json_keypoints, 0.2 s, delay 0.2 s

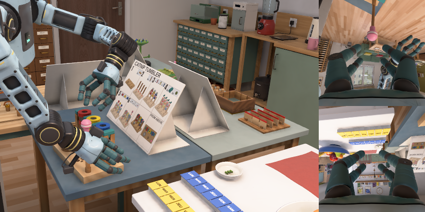R 401 -401 170, 76 26 -60, -30 95 4, 29, tips 18 -23 131, 19 23 131, -19 23 131, -19 -23 131. L 327 -198 267, -49 -49 -72, 74 -68 -4, 44, tips 18 30 131, 19 -30 131, -19 -30 131, -19 30 131. Base. Camera 361 -1252 661, 16 92 -36, 99 -16 4
{"right": {"points": [309.5, -431.9, 242.0, 408.0, -424.5, 169.6, 393.4, -377.4, 171.4], "thumb": [18.3, -22.7, 131.3], "index": [18.6, 22.9, 131.1], "middle": [-18.6, 22.6, 130.9], "ring": [-18.6, -22.6, 131.2]}, "left": {"points": [385.8, -139.2, 353.7, 350.2, -219.6, 266.0, 302.9, -176.1, 268.9], "thumb": [18.1, 30.1, 130.6], "index": [18.6, -30.4, 131.1], "middle": [-18.6, -29.8, 131.2], "ring": [-18.6, 29.6, 131.1]}, "base": [0.0, 0.0, 0.000]}

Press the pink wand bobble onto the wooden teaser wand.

{"right": {"points": [309.4, -432.0, 242.0, 407.9, -425.0, 169.6, 393.3, -377.5, 171.3], "index": [18.6, 22.8, 131.1], "middle": [-18.6, 21.8, 130.7], "ring": [-18.6, -22.3, 131.1]}, "left": {"points": [411.5, -115.4, 380.3, 377.3, -197.6, 292.6, 325.9, -149.9, 296.0], "thumb": [18.1, 33.1, 130.6], "index": [18.6, -33.4, 131.1], "middle": [-18.6, -32.8, 131.2], "ring": [-18.6, 33.5, 131.1]}, "base": [0.0, 0.1, 0.000]}
